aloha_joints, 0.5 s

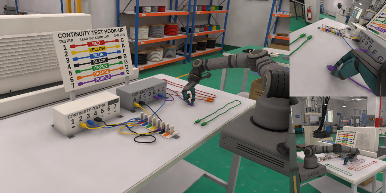R joints 59 81 67 72 -28 78 -65, 470 -66 12, -41 15 -90, 36 93 0, 1, tips 13 28 104, 14 48 105, 5 37 55. Torso joints 513. Base. Camera -180 994 525, 63 -68 -37, -73 -69 3
[1.034, 1.412, 1.177, 1.251, -0.495, 1.362, -1.129, 0.02, 0.013, 0.028, 0.104, 0.014, 0.048, 0.105, 0.005, 0.037, 0.055, 0.513, 0.000, 0.000, 0.000]

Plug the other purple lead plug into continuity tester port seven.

[1.204, 1.285, 1.266, 1.414, -0.438, 1.269, -0.947, 0.00, 0.015, 0.038, 0.101, 0.016, 0.038, 0.102, 0.005, 0.038, 0.053, 0.513, 0.000, 0.000, 0.000]
